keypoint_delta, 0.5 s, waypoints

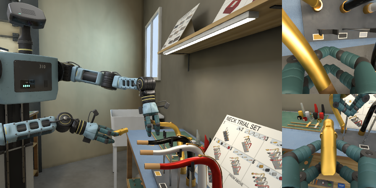R -117 257 921, 89 35 29, 31 -1 -95, 18, tips 18 -18 130, 19 17 130, -19 5 125, -19 -5 125. L 57 235 906, 15 96 -23, 8 -24 -97, 0, tips 19 5 127, 19 -5 127, -19 -3 127, -19 6 127. Base. Camera 427, 0 7 100, 100 -1 0

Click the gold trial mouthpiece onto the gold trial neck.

R495515503505477504499477534t500532483i501453459m500468473r500532473 L500500500t500501501i500500499m500501499r500499499 B500500500
